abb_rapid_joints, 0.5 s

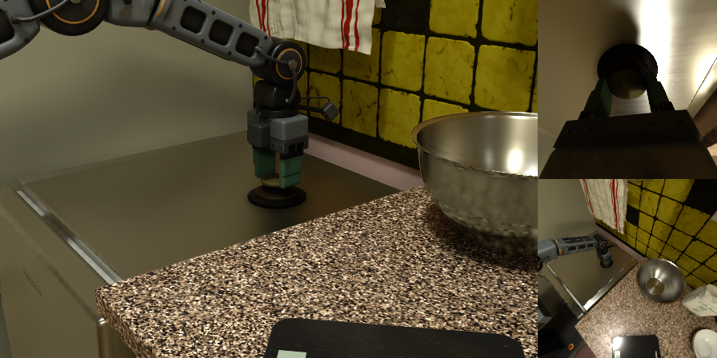R joints 8 62 55 0 64 -8, 663 -80 43, -1 0 -100, 0 -100 0, 54. Torso joints 517. Camera 13 -879 417, 58 74 -35, 78 -62 -2
MoveAbsJ [7.6,61.5,55.0,0.2,63.8,-7.8], vmax, fine, tool0;
g_MoveTo 53.7;
Set_torso [516.9];

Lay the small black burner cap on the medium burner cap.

MoveAbsJ [7.6,62.3,55.2,0.2,62.6,-7.7], vmax, fine, tool0;
g_MoveTo 43.7;
